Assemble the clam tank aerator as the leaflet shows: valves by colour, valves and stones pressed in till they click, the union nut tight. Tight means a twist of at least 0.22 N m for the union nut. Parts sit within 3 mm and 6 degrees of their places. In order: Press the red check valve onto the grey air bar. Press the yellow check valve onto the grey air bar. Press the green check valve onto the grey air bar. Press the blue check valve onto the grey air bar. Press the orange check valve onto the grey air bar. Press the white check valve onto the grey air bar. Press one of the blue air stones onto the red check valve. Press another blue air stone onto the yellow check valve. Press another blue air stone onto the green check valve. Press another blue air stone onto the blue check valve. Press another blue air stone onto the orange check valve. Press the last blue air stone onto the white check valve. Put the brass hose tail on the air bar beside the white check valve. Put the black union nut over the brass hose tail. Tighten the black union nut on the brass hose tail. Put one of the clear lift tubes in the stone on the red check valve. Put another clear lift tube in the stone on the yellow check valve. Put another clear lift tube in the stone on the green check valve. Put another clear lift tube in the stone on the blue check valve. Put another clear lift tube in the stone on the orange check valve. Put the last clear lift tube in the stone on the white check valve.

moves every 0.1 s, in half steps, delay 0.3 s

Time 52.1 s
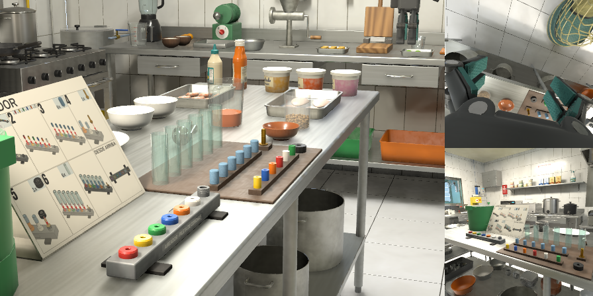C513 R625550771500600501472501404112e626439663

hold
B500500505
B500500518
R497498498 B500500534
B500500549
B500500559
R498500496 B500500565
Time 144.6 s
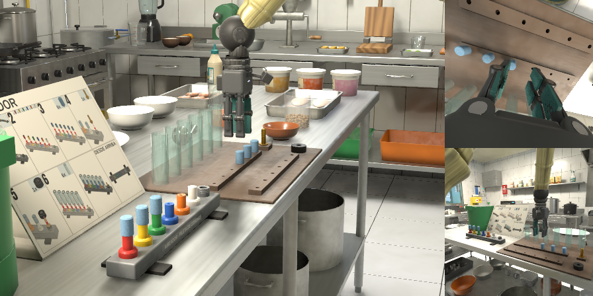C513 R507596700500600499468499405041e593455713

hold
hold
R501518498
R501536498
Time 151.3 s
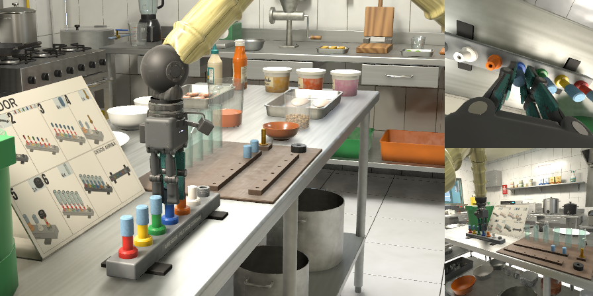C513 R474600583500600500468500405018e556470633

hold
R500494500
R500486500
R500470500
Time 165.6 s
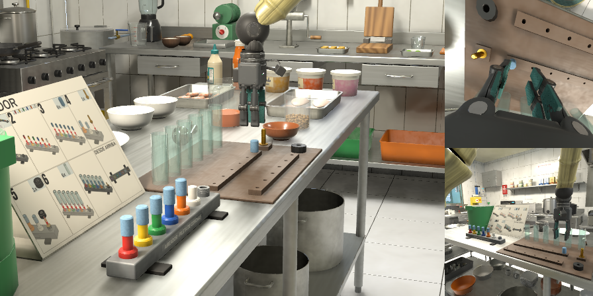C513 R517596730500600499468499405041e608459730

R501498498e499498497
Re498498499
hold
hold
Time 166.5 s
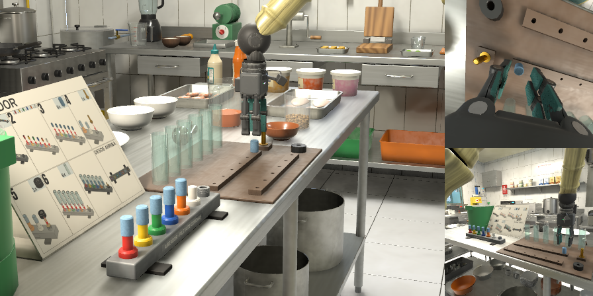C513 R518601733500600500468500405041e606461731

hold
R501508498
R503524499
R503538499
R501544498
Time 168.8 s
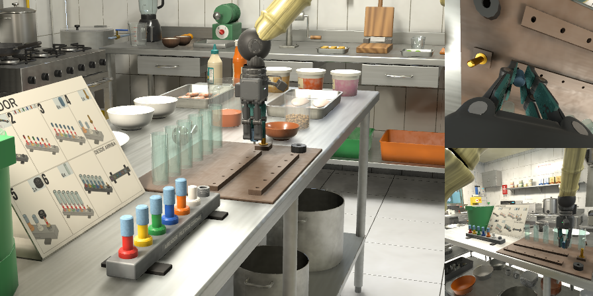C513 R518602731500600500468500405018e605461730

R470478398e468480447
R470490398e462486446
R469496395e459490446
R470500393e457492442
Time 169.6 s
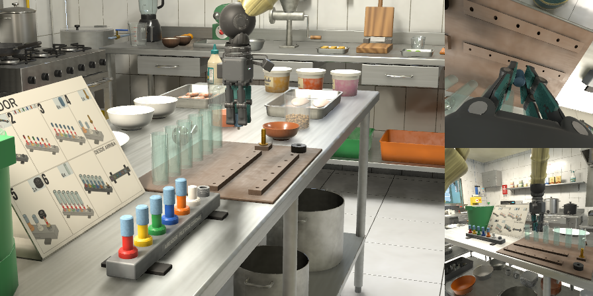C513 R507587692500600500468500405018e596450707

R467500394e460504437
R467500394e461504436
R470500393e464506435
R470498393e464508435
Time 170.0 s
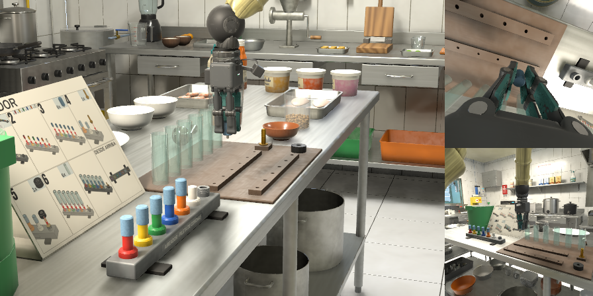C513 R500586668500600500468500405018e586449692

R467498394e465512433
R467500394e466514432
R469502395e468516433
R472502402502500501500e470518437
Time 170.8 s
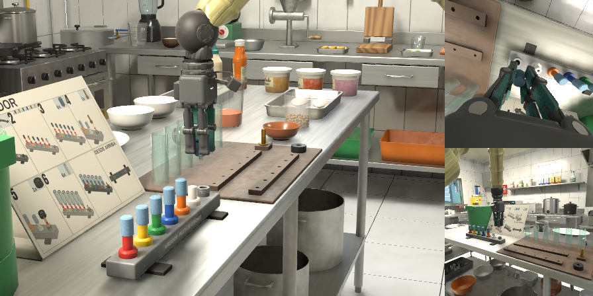C513 R486587621500600501468501405018e570453661

R499500494
hold
hold
hold
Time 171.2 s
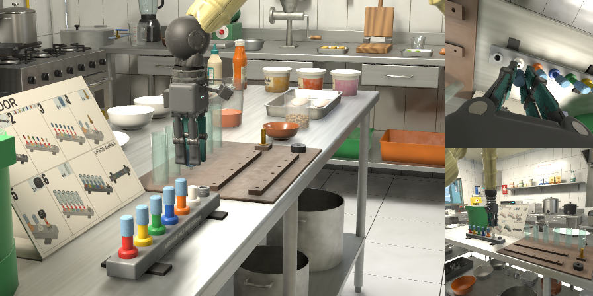C513 R483589610500600501468501405018e567456653

hold
R502500501
R503500502
hold
hold
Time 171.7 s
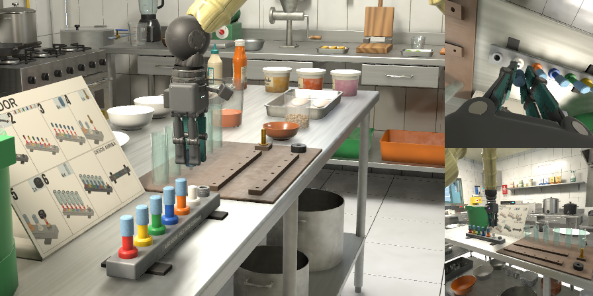C513 R483588610500600500468500405018e567456653

hold
R500520500497500501500
R500540500
R499544502
R498534499
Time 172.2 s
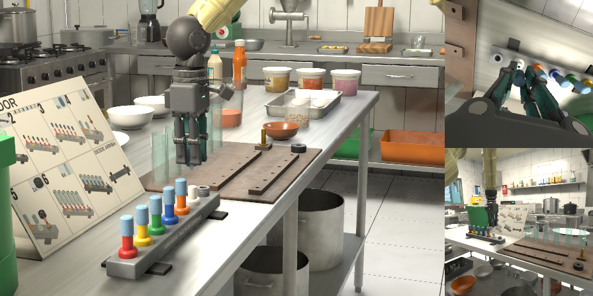C513 R483589610500600500468500405018e567456653

R501526498
R503522499
R500526500498500499500
R500532500
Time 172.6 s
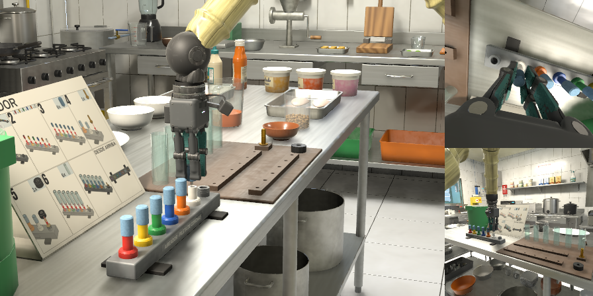C513 R483597610500600499468499405018e563460653

hold
hold
R498510499
R498500499
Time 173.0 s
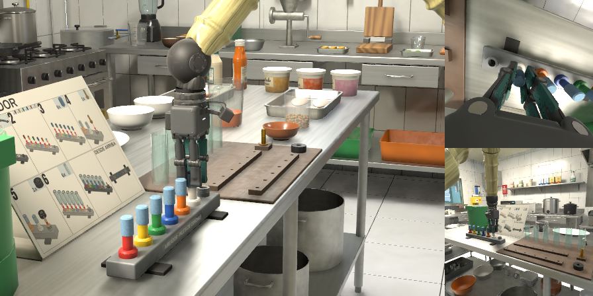C513 R483600610500600498468499405018e561461653

R500498500
R500496500
hold
hold
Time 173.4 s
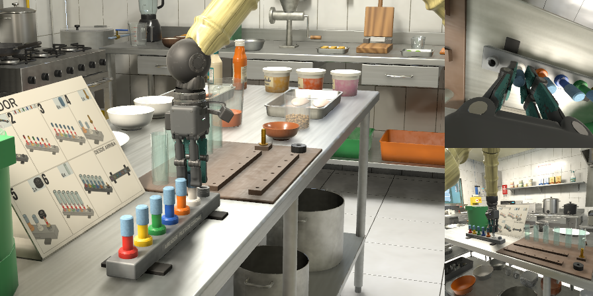C513 R483600610501600499468499405018e562461653

R498500499500500500520
hold
R500502500
hold
R501496498
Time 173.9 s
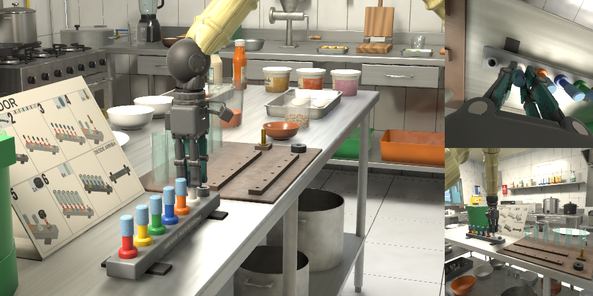C513 R483600610501600499468499405020e562461653

R501488498
R500470500
R501456506500500500494e521480516
R511456534e527476535
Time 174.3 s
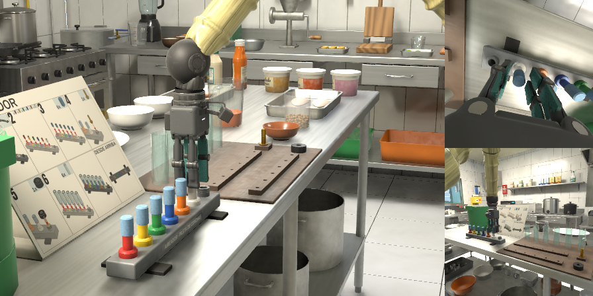C513 R483600610501600498468499405038e562461653

R520466567e532474553
R524478590500500500500e533476566
R525490599e529480568
R528498598e528486567
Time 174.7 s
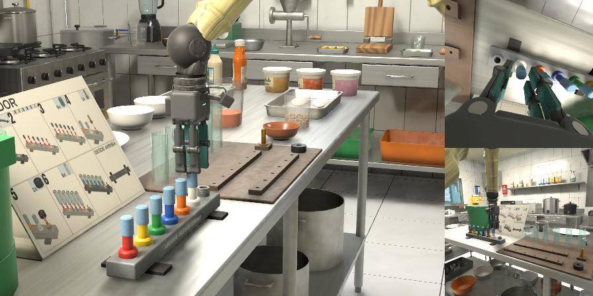C513 R484592613500600499468499405032e566457657

R527498600e530488566
R529500601e532490564
R529500601e533492563
R527500600e533494563
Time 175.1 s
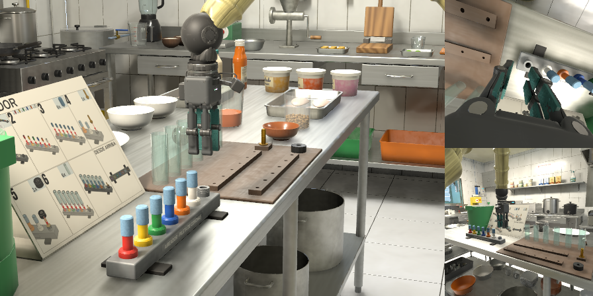C513 R489589635500600498468498405032e573452672

R525498599e534496561
R527500600503500499500e535498559
R527500600e537500561
R527500600
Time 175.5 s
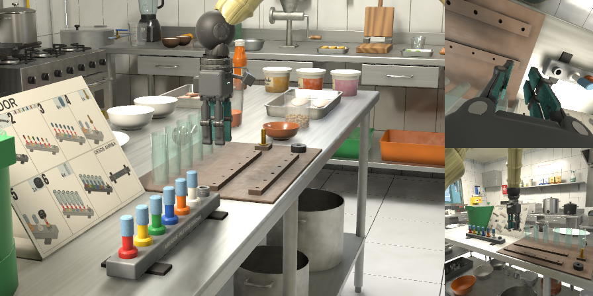C513 R495589657500600498468498405032e581451687

R527500600
R527498600
R527498600e540506558
R527498600e540510558
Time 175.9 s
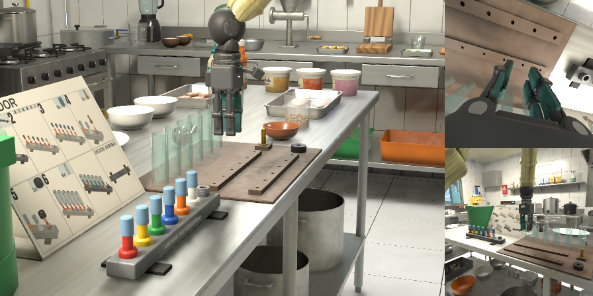C513 R502589680500600499468499405032e589451701

R527500600e539510553
R525500599e539512550
R525498599e540514548
R527500600e541514547
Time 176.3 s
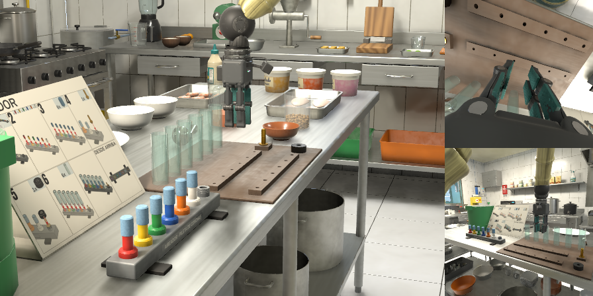C513 R508589703500600499468499405032e598453715

R527500600e539516546
R527504600e536518543
R525510596e530522542
R522520589e522524539
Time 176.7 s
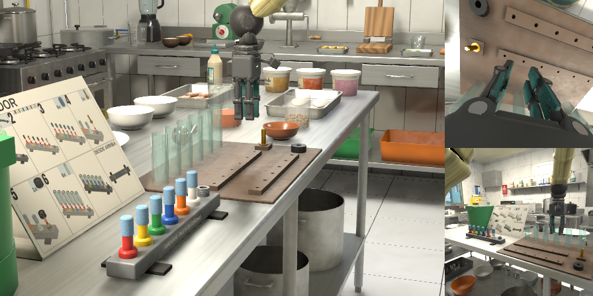C513 R514589725500600499468499405032e608456727

R521530577e511526534
R513534549e500522522
R506530523e492516512
R501516506e493506503
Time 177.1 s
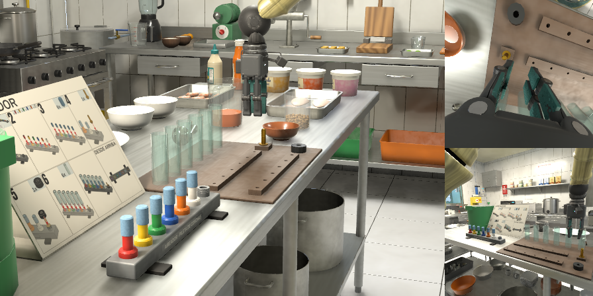C513 R520592747500600499468499405032e615462737

hold
R499498497502500501500
hold
R501502498
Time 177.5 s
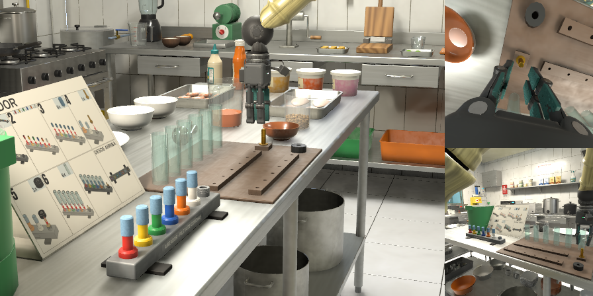C513 R521598754500600499468499405032e615466741

R501518498
R501536498
R501546498
R501546498
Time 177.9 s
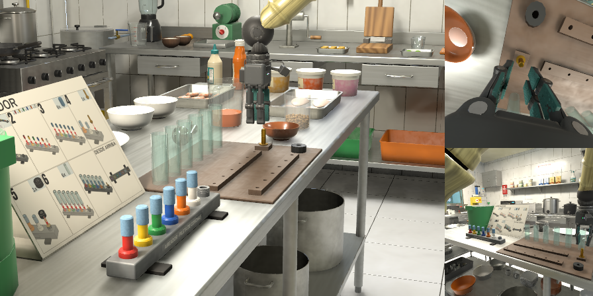C513 R521598754500600500468500405032e615465741

R501534498e486516510
R501520498e494512508
Re498506503
R501500498
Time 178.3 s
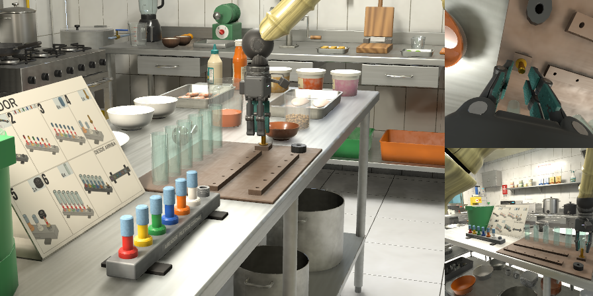C513 R521608754500600500468500405032e610469742

R501498498500500500468
R501498498
hold
hold
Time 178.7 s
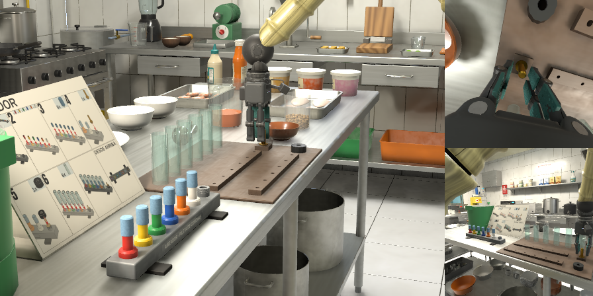C513 R522610754500600500468500405032e609471743

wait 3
R499496497
hold
hold
R501498498
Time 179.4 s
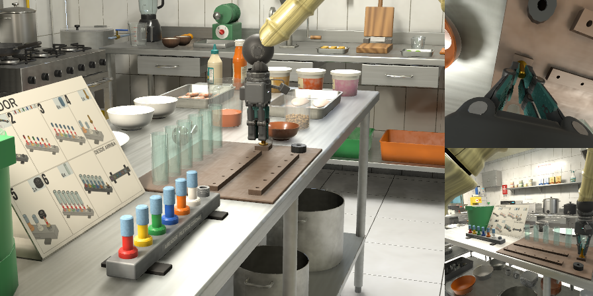C513 R522610754500600500468500405011e609471743

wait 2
R501494498
R501488498
R499472497
R500456493
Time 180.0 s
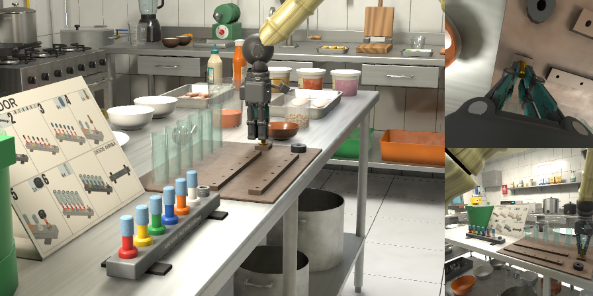C513 R522610754500600500468500405011e609471743

R493438474e518470481
R487428451e514462471
R479440423e496460459
R474460406e479468452
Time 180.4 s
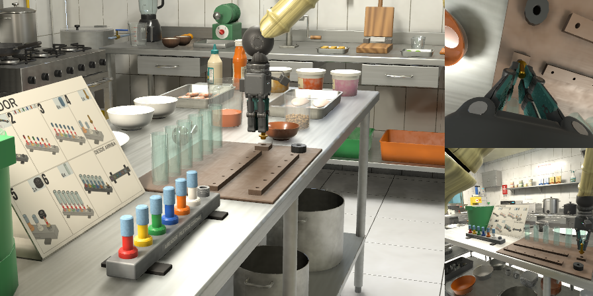C513 R521603753500600500468500405011e611468741

R470480398e468474450
R469492395e460480452
R470496393e458482451
R471498392e457486449
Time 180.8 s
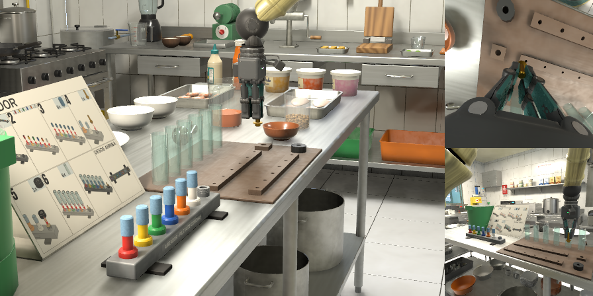C513 R516591735500600500468500405011e611459732

R470498393e458488448
R469498392e456490447
R470500393500500500500e456492444
R469500395
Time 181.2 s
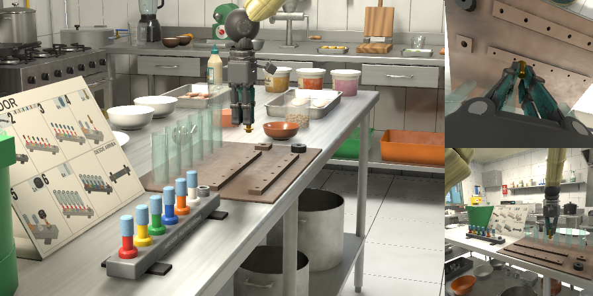C513 R509591712500600500468500405011e601455720

R469500395
R470498393
R470498393e462500441
R469500395e463504444
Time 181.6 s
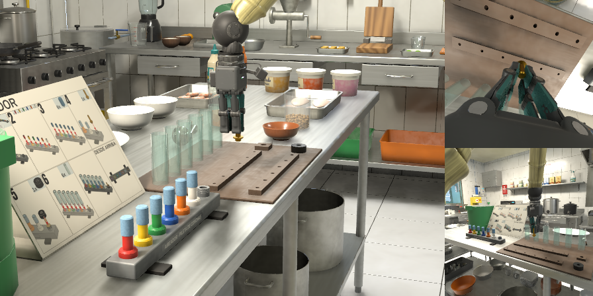C513 R502591688500600501468501405011e591452706

R469500395e463504439
R469498395e464504435
R470498393e465506433
R469500395e467510434
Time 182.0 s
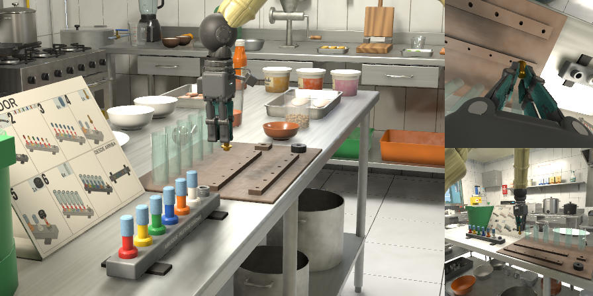C513 R496591664501600501468501405011e581452691

R470504401e467512437
R472504409e471512442
R479506431e477512456
R488508456e485510473
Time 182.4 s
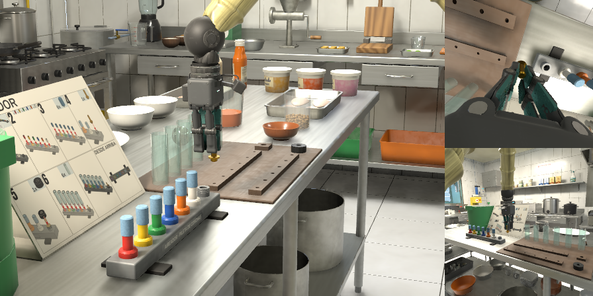C513 R489591641501600501468501405011e573454676

R494506479e492506490
Re498502499
hold
hold
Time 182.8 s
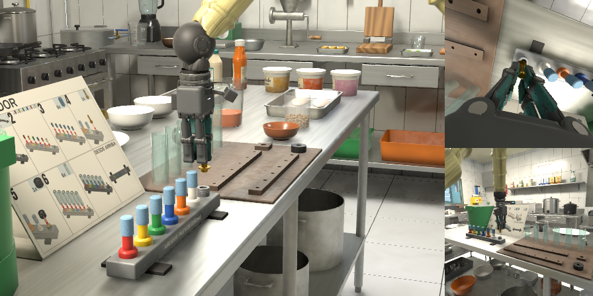C513 R485593627501600500468501405011e568456665

hold
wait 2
R499500502
hold
hold
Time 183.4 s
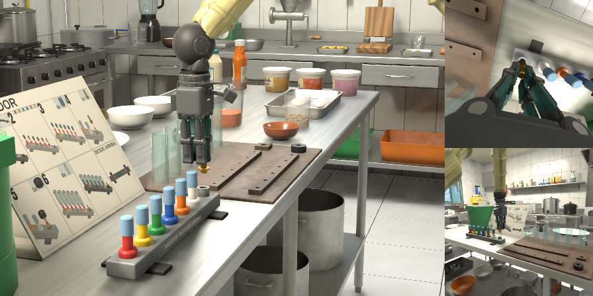C513 R485593627500600500468500405011e567456665

hold
R500518493
R499536490
R498540492498500499500
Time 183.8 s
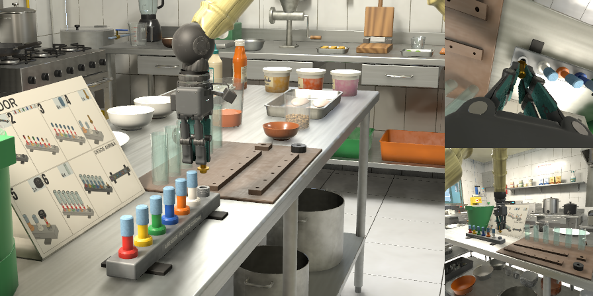C513 R485593627500600500468500405011e567457665

R499532497
R500524500
R503520499
R501512498
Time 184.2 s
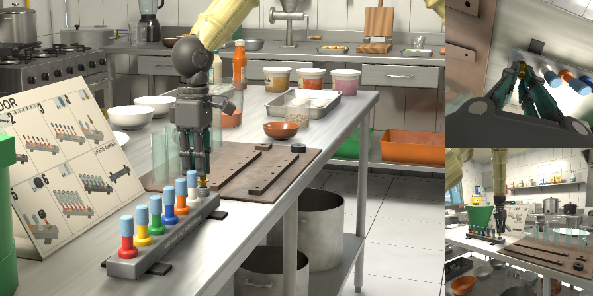C513 R484600626501600499468500405011e564460663

hold
hold
R500506500500500500519
hold
R498502499
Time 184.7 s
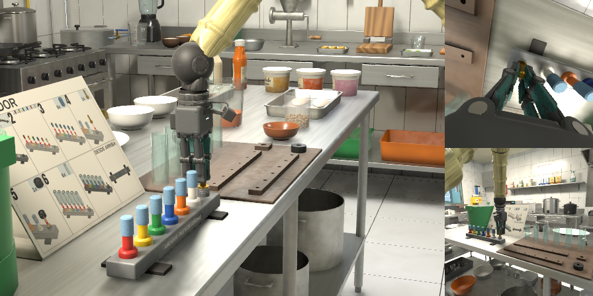C513 R484603626501600499468499405011e562462663

R501494498
R501490498
R501486498
R500472500e512488508
